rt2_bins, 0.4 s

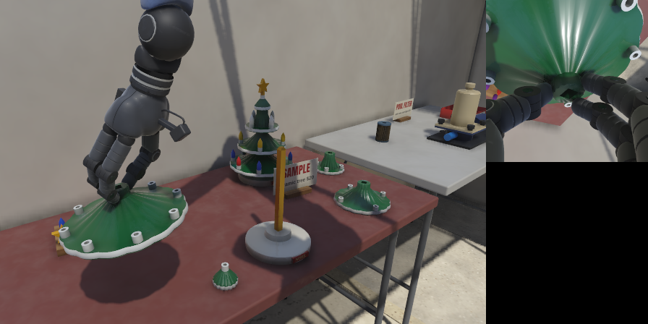R 708 -241 1004, 39 5 -92, 14 98 11, 24, tips 0 -26 176, 15 25 179, -15 16 177. Base. Camera 337 239 1268, 28 -89 -37, -95 -30 0

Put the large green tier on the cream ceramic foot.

0 88 75 165 128 128 133 239 128 128 128 128 128 128 128 128 128 128 128 128
